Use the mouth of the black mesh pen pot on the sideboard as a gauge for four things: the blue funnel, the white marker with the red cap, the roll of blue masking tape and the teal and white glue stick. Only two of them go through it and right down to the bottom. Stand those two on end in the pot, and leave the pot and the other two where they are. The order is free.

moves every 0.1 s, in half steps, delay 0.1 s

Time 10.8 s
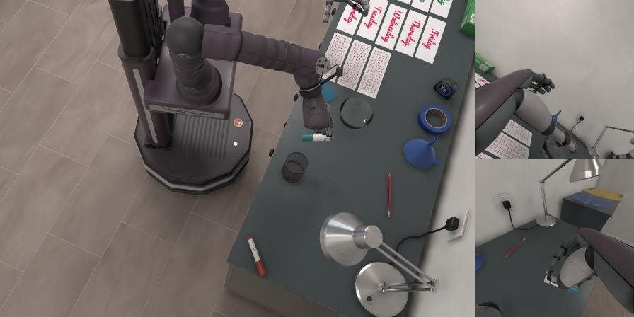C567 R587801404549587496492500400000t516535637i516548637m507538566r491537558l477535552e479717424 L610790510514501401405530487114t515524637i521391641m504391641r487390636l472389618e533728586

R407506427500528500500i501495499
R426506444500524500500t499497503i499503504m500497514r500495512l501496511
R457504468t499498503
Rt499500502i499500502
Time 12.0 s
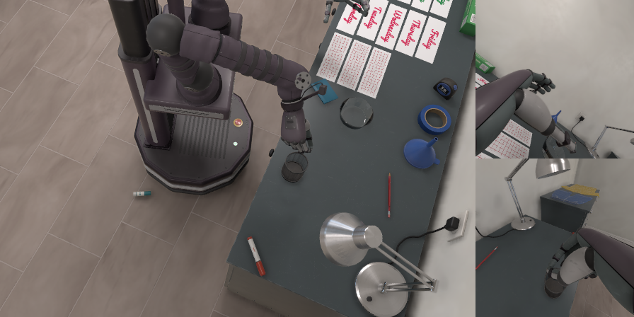C567 R574802393547587489478500403000t515537640i516548641m507535575r491532565l478533559e470717426 L610790510514501401405530487114t515524637i521391641m504391641r487390636l472389618e533728586

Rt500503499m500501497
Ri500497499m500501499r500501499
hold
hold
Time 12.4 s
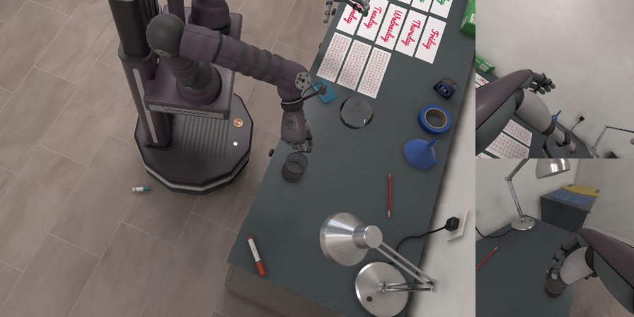C567 R574802393547587489478500403000t515536639i515548641m507536572r491534563l478534556e470717426 L610790510514501401405530487114t515524637i521391641m504391641r487390636l472389618e533728586

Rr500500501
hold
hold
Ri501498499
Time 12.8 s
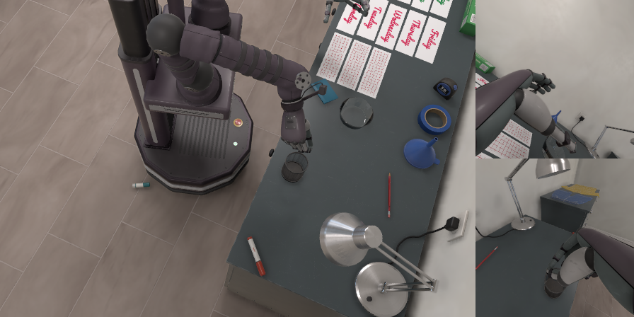C567 R574802393547587489478500403000t515536639i515548641m507536572r491534563l478534556e470717426 L610790510514501401405530487114t515524637i521391641m504391641r487390636l472389618e533728586

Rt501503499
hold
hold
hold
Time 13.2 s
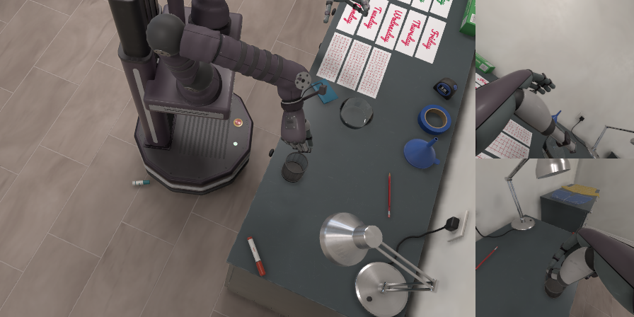C567 R574802393547587489478500403000t515537639i516548641m507536572r491534563l478534556e470717426 L610790510514501401405530487114t515524637i521391641m504391641r487390636l472389618e533728586

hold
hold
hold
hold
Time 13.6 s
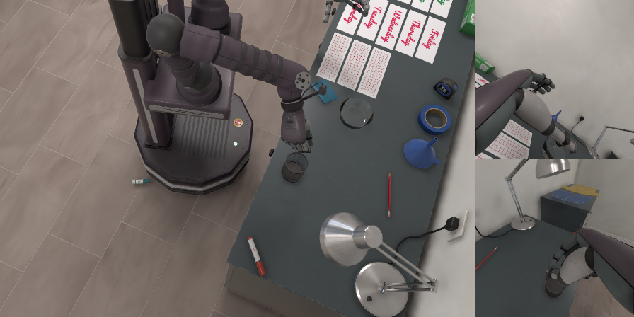C567 R574802393547587489478500403000t515537639i516548641m507536572r491534563l478534556e470717426 L610790510514501401405530487114t515524637i521391641m504391641r487390636l472389618e533728586

hold
R490498487500504500500t500501499i500499499m500499501l500500501
R482498474502510499500t500493500i499507500m500500503r500499502l500499502
R470498450503520501500t500482500i499517500m500499506r501498505l500498505
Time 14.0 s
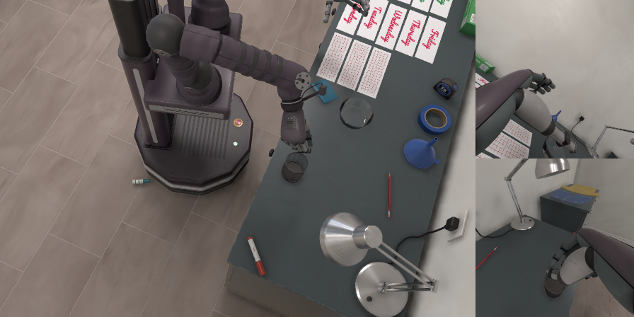C567 R573802392547587489477500403000t515536639i516549640m507536572r491534564l478533557e470717426 L610790510514501401405530487114t515524637i521391641m504391641r487390636l472389618e533728586

R459498431503528501500t500478500i499521500m499499507r500498506l500499505
R446498414504536502500t500485500i500515500m500499504r500499504l500499504
R434500402505540501500m500500502r500500502
R426500397505542501500i500501500
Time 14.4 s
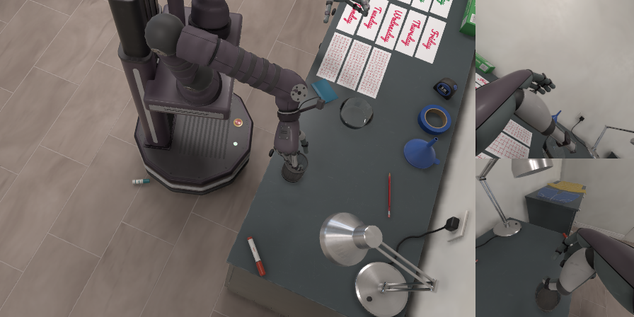C567 R567802380544588483461502408023t515515639i515570640m507535579r491532570l478532563e470717427 L610790510514501401405530487114t515524637i521391641m504391641r487390636l472389618e533728586

R421502396504542500500
R417504398503542501500
R414506400504542502500
R410508405504542502500t500501500i500499500
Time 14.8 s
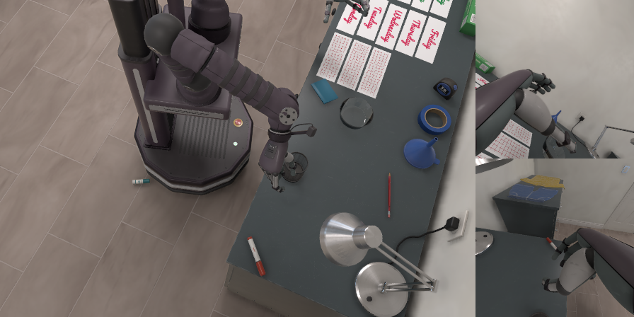C567 R554803362539589476440504420024t515514639i515570640m507535580r491532570l478531563e469717427 L610790510514501401405530487114t515524637i521391641m504391641r487390636l472389618e533728586

R406512410504542502500
R400514415505542501500
R396514420505544501500
R390516426504542502500
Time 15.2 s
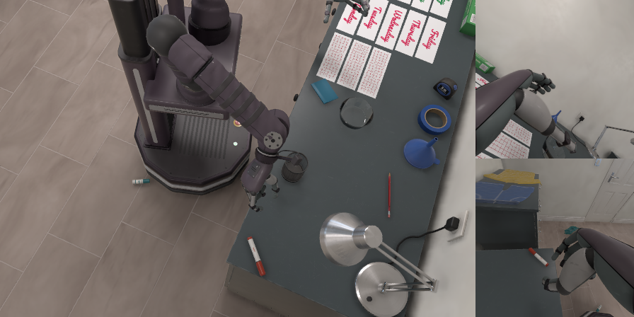C567 R536806345530590469421506439023t515514639i515570640m507535580r491532570l478531563e471717426 L610790510514501401405530487114t515524637i521391641m504391641r487390636l472389618e533728586

R387520433504542502500
R383524442504542502500
R381524450504542502500
R379526458504542502500
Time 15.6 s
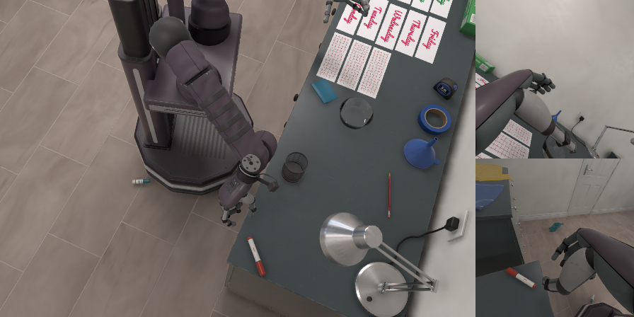C567 R516810335521591465409506460023t515515639i515570640m507535580r491532570l478531563e473717424 L610790510514501401405530487114t515524637i521391641m504391641r487390636l472389618e533728586

R376528465504542502500
R374532473505542501500
R374534480505542501500
R373534488505542501500
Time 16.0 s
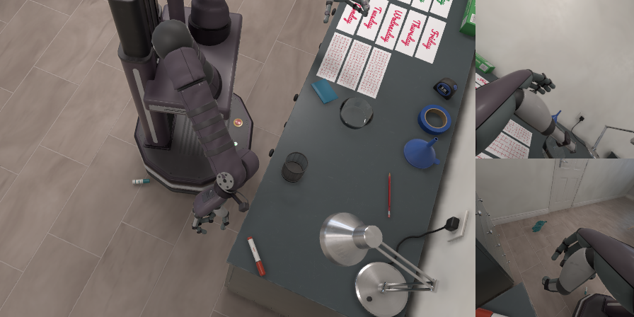C567 R495815329512593464402506483023t515515639i515570640m507535580r491532570l478531563e475718422 L610790510514501401405530487114t515524637i521391641m504391641r487390636l472389618e533728586

R374536496504542502500
R374536504504542502500
R375538510504542502500
R374540515505542501500
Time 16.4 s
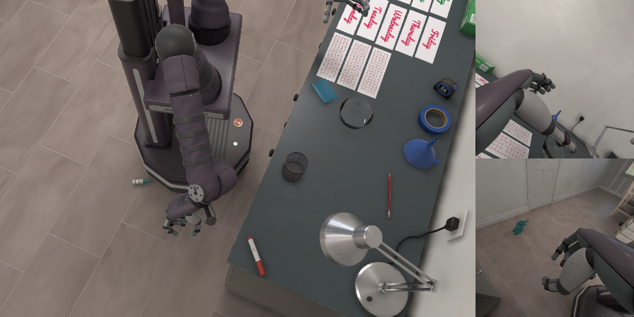C567 R474821329502593465400505508023t515515639i515570640m507535580r491532570l478531563e477719420 L610790510514501401405530487114t515524637i521391641m504391641r487390636l472389618e533728586

R377540520505542501500
R378540527504542502500
R379540531504542502500
R381540535504542502500
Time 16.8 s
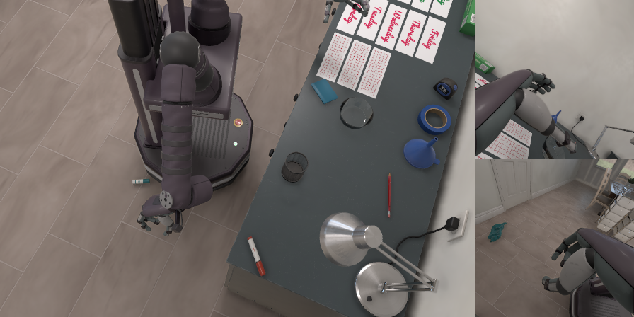C567 R453829333493594468405504532023t515515639i515570640m507535580r491532570l478531563e480720415 L610790510514501401405530487114t515524637i521391641m504391641r487390636l472389618e533728586

R383540538505542501500
R395536535505542501500
R410532533505542501500
R432524527504540502500
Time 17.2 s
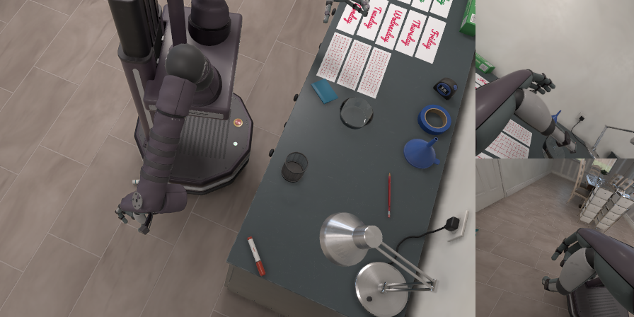C567 R437834338486595473414502551023t515515639i515570640m507535580r491532570l478531563e482723410 L610790510514501401405530487114t515524637i521391641m504391641r487390636l472389618e533728586

R451518520504538502500
R471510513503530501500
R482506509503522501500
hold
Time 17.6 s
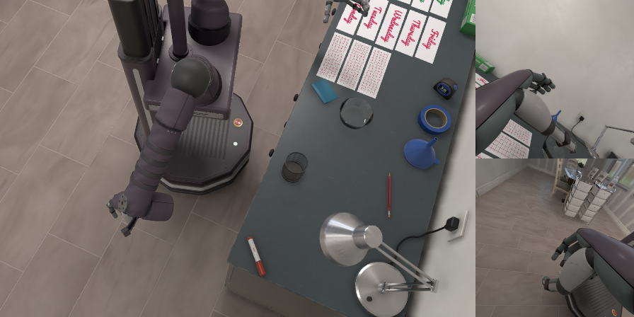C567 R428838342480596479427500569023t515515639i515570640m507535580r491532570l478531563e485728402 L610790510514501401405530487114t515524637i521391641m504391641r487390636l472389618e533728586

R497500502500506500500
hold
hold
hold
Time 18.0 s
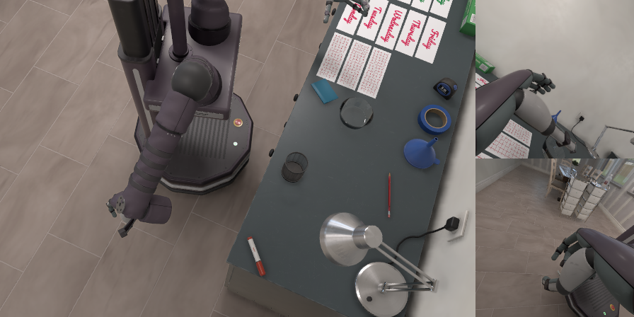C567 R428838342479596479429500570023t515515639i515570640m507535580r491532570l478531563e486729401 L610790510514501401405530487114t515524637i521391641m504391641r487390636l472389618e533728586

hold
R499498503
R500498504
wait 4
R497500502
R487504501500500504500
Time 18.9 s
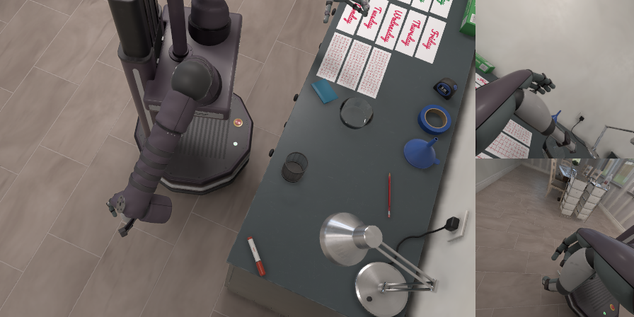C567 R428838342479596479429500570023t515515639i515570640m507535580r491532570l478531563e486728402 L610790510514501401405530487114t515524637i521391641m504391641r487390636l472389618e533728586

R474508499499498510500
R460514499498498515500
R445520498497496518500
R430526500496494521500
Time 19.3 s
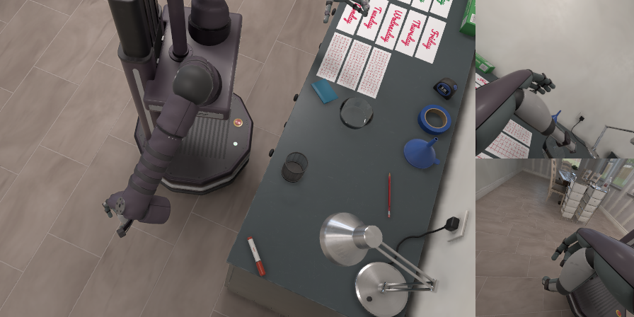C567 R422840342473594478428496570023t515515639i515570640m507535580r491532570l478531563e487731398 L610790510514501401405530487114t515524637i521391641m504391641r487390636l472389618e533728586

R417530501497492525500e505538457
R406534503498490527500e503546451
R398542505499488529500e503556442
R391548509499484529500e502566438
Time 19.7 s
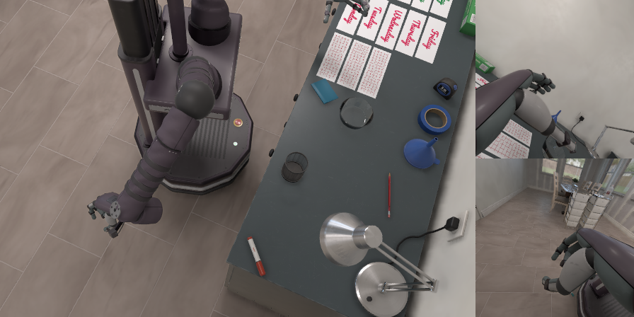C567 R407845342461589475426486566023t515515639i515570640m507535580r491532570l478531563e488738390 L610790510514501401405530487114t515524637i521391641m504391641r487390636l472389618e533728586

R387556517500482528500e497576434
R384564528505478523500
R384574540508478516500
R386586555511476510500e477606435
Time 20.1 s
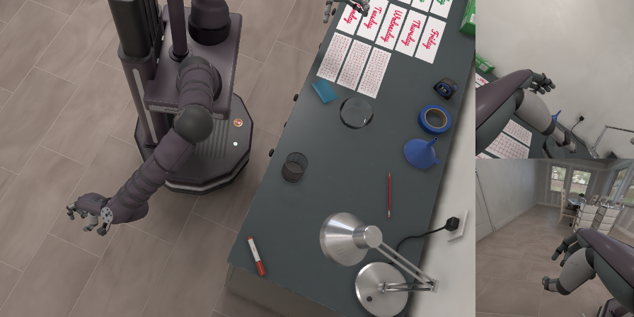C567 R387856345452583472422474557023t515515639i515570640m507535580r491532570l478531563e487752379 L610790510514501401405530487114t515524637i521391641m504391641r487390636l472389618e534728586

R392598572513478502500e468614440
R400608590515480493500e458622446
R415620596510482482500e453626453
R440632578499486468500e446626465
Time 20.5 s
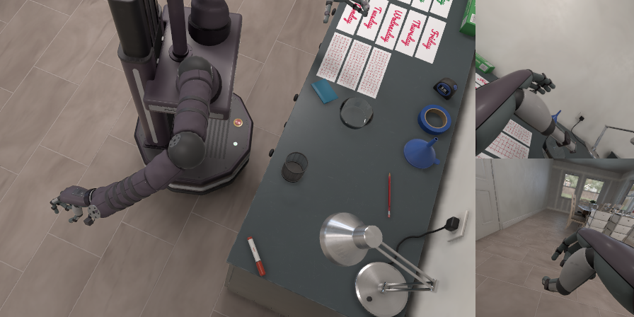C567 R370873358457586472415472545023t515515639i515570640m507535580r491532570l478531563e480771370 L610790510514501401405530487114t515524637i521391641m504391641r487390636l472389618e533728586

R469638561489494455500e445620475
R493640554483504445500e444612485
R512640567488516437500e446604493
R523636589495530433500e448606499
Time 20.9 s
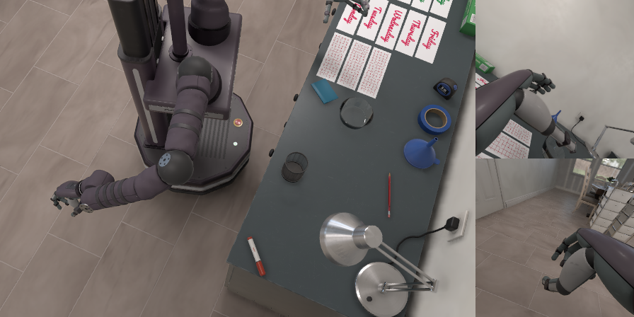C567 R368897367483592466411500545023t515515639i515570640m507535580r491532570l478531563e471790367 L610790510514501401405530487114t515524637i521391641m504391641r487390636l472389618e533728586

R533624609505540434500e449602505
R540610628512548439500e452594510
R542592640520554444500
R547576647527558448500
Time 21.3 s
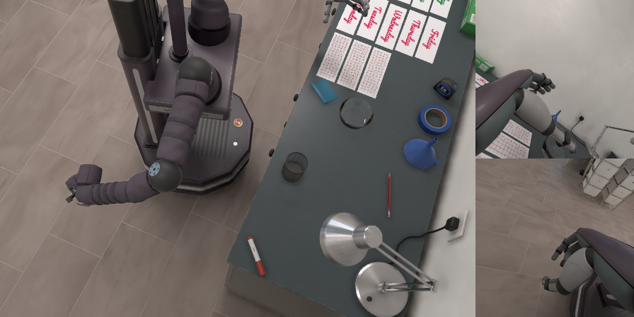C567 R376917387509595471430527566023t515515639i515570640m507535580r491532570l478531563e463806368 L610790510514501401405530487114t515524637i521391641m504391641r487390636l472389618e533728585

R547562647533560454500
R546546645537558461500
R543530637540554469500
R541518627540550474500
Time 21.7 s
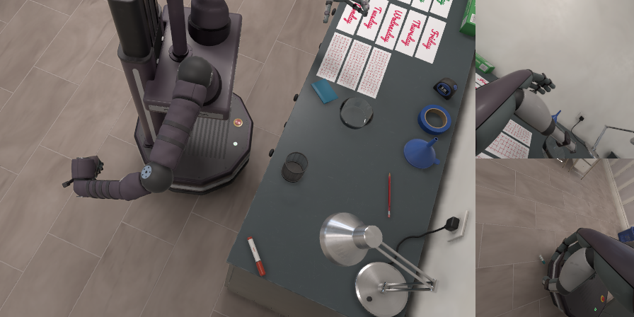C567 R384926411524596484463525589023t515515639i515570640m507535580r491532570l478531563e456819372 L610790510514501401405530487114t515524637i521391641m504391641r487390636l472389618e533728586

R538508613539544479500
R530502596535538484500e472540524
R526498578531532489500e479530520
R519496559524524493500
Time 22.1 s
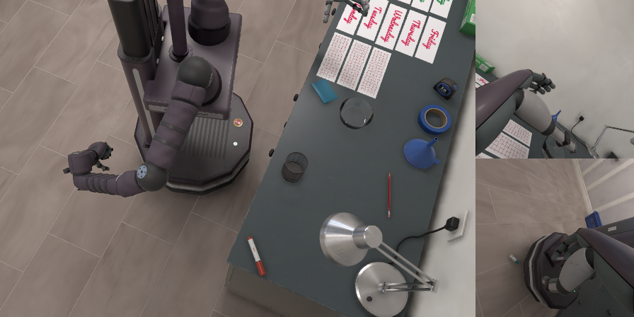C567 R390927427531595496485510598023t515515639i515570640m507535580r491532570l478531563e452825375 L610790510514501401405530487114t515524637i521391641m504391641r487390636l472389618e533728586

R513496541517516494500
R507498524
hold
hold
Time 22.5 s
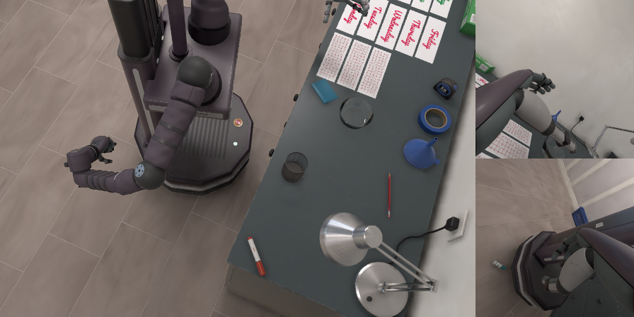C567 R392926434534594502494500600023t515515639i515570640m507535580r491532570l478531563e450829377 L610790510514501401405530487114t515524637i521391641m504391641r487390636l472389618e534728586

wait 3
R500500500
R500502500
R500506500e500508500 Le492504498
R500510500e502512499 L501498502
R501514502e500516500 Le484508496
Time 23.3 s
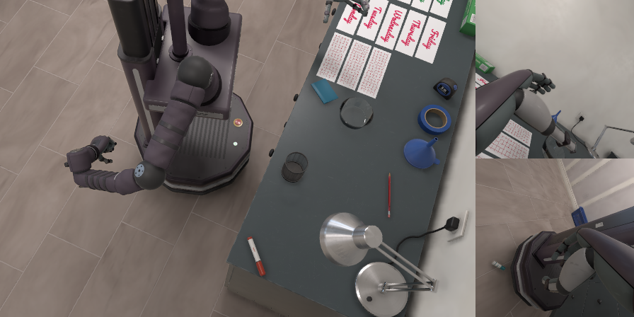C567 R392927434535594502494500600023t515515639i515570640m507535580r491532570l478531563e450830377 L610790510514501401405530487114t515524637i521391641m504391641r487390636l472389618e533729585

R500516500e500516500 Le482508497
R501520502e500520500 Le480510498
R500522500e500524500 Le479512496
R500526500e500526500 Le476514496
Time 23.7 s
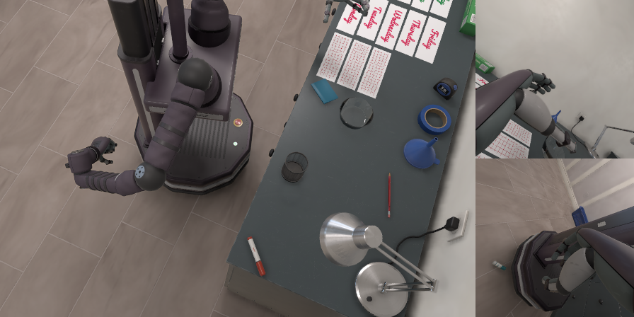C567 R392930434535594502494500600023t515515639i515570640m507535580r491532570l478531563e450833377 L610790510514501401405530487114t515524637i521391641m504391641r487390636l472389618e530730585

R500528500e500530500 Le474516495
R500530500e500532500 Le471518494
R501534502e500534500 Le468522494
R501536502e500538500 Le465524493
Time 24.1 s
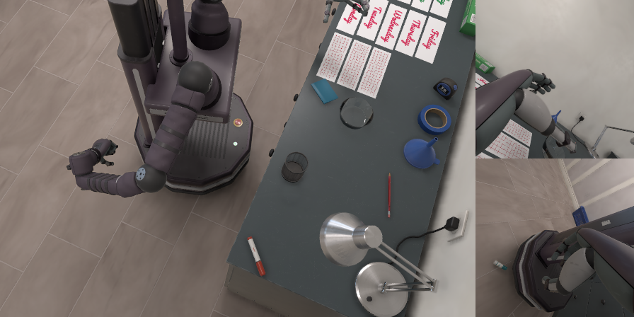C567 R392934434535594502494500600023t515515639i515570640m507535580r491532570l478531563e450837377 L610790510514501401405530487114t515524637i521391641m504391641r487390636l472389618e527732584

R501538502e500540500 Le465526493
R498540501e500542500 Le463528492
R500544500e500544500 Le463530492
R500546500e500548500 Le461534493
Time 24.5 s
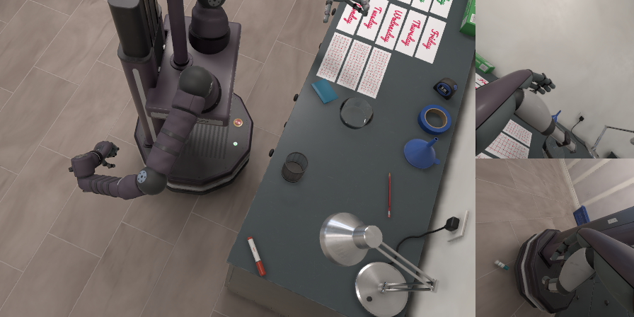C567 R392942434535594502494500600023t515515639i515570640m507535580r491532570l478531563e450845377 L610790510514501401405530487114t515524637i521391641m504391641r487390636l472389618e519738583

R500548500e500550500 L501498502e460536492
R500550500e500552500 Le460538492
R501552502e500552500 Le460540492
R501554502e500554500 Le460542492
